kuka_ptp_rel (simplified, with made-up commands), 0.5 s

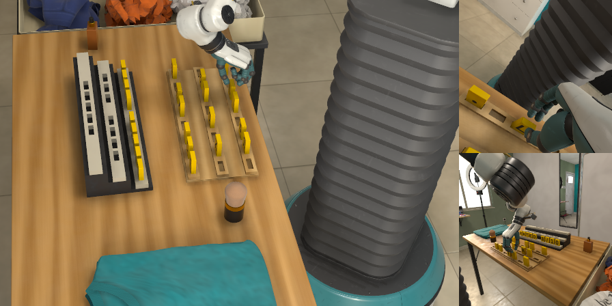R joints -19 48 103 78 -98 -120, 186 -385 73, 0 0 -100, -63 78 0, 16, tips 15 31 124, 23 62 125, 6 63 125, -10 40 66, -21 39 60. Torso joints 448. Base. Camera 1541 267 1322, -64 -30 -71, -48 87 6

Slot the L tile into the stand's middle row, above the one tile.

PTP_REL {A1 1.49, A2 -3.06, A3 -3.00, A4 -3.17, A5 -1.10, A6 -2.36}
GRIP(0.0)
SET_thumb({thumb_x -0.6, thumb_y 1.3, thumb_z 0.7})
SET_index({index_x 0.2, index_y -1.9, index_z 0.3})
SET_middle({middle_x 0.0, middle_y -5.8, middle_z 0.5})
